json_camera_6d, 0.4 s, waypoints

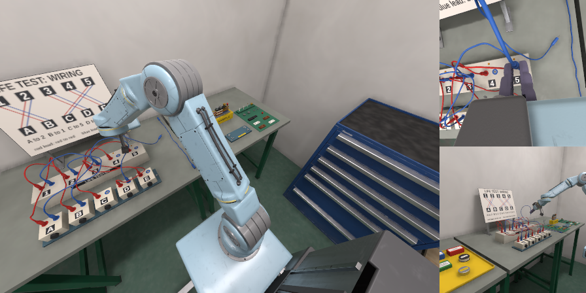R -442 -71 667, -41 4 91, 81 -45 39, 11. Base. Camera 1498, 0 -67 -74
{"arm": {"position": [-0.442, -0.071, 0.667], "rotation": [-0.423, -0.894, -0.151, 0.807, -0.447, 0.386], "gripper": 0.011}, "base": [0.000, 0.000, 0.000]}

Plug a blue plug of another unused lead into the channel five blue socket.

{"arm": {"position": [-0.440, -0.028, 0.716], "rotation": [-0.424, -0.893, -0.151, 0.805, -0.448, 0.389], "gripper": 0.000}, "base": [0.000, 0.000, 0.000]}
